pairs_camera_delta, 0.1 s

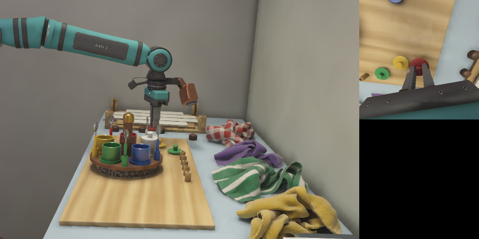R -88 13 1502, -7 97 22, -42 -23 88, 17. Camera 428, 7 -97 -22

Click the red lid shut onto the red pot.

position x=-16 y=-21 z=-63 rotation rx=+0.0 ry=+0.0 rz=+0.0 grip=-17
